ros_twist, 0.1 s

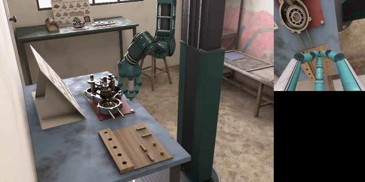R 329 145 936, 0 0 -100, -69 73 0, 4, tips 0 -10 152, 10 6 152, -8 5 152. Base. Camera 714 1111 1451, -36 -83 -43, -91 41 -3

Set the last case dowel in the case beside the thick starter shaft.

twist: {linear: {x: -0.005, y: -0.237, z: 0.058}, angular: {x: -0.02, y: 0.04, z: -0.51}}
gripper: {position: 0.000}
thumb: {thumb_x: 0.000, thumb_y: 0.000, thumb_z: 0.000}
index: {index_x: 0.000, index_y: 0.000, index_z: 0.000}
middle: {middle_x: 0.000, middle_y: 0.000, middle_z: 0.000}
cmd_vel: {linear: {x: 0.000, y: 0.000}, angular: {z: 0.00}}
